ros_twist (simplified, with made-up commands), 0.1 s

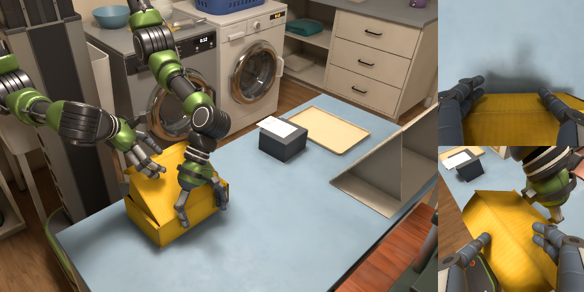R 563 11 158, 36 54 -76, 84 -53 2, 70, tips 0 -44 145, 12 43 146, -12 43 147. L 704 46 55, 26 -1 -97, -6 -100 0, 90, tips 0 54 145, 12 -52 147, -12 -53 147. Base. Camera 1223 -335 737, -62 52 -59, 65 76 -1

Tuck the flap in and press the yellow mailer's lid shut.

right_twist: {linear: {x: 0.006, y: -0.008, z: -0.054}, angular: {x: -0.37, y: -0.56, z: -0.25}}
right_gripper: {position: 0.069}
right_thumb: {thumb_x: 0.000, thumb_y: 0.000, thumb_z: 0.000}
right_index: {index_x: 0.000, index_y: 0.000, index_z: 0.000}
right_middle: {middle_x: 0.000, middle_y: 0.000, middle_z: 0.000}
left_twist: {linear: {x: 0.011, y: -0.001, z: 0.000}, angular: {x: 0.00, y: 0.00, z: 0.00}}
left_gripper: {position: 0.090}
left_thumb: {thumb_x: 0.000, thumb_y: 0.000, thumb_z: 0.000}
left_index: {index_x: 0.000, index_y: 0.000, index_z: 0.000}
left_middle: {middle_x: 0.000, middle_y: 0.000, middle_z: 0.000}
cmd_vel: {linear: {x: 0.000, y: 0.000}, angular: {z: 0.00}}
